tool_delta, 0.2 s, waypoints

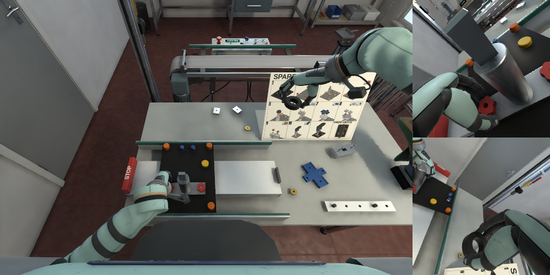R 251 376 384, 0 100 0, -87 0 50, 38, tips 13 13 104, 18 63 105, 3 64 105. L -130 625 220, 8 100 0, 24 -2 -97, 37, tips 13 -15 105, 20 -64 105, 5 -64 106. Base. Head 0 54. Camera 718, 0 82 57, 100 0 0

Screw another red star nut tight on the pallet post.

R499500500500500500485t501517497i499490498m501494498 L501500500501499450489t500494500i500506500m500506500 B500500500
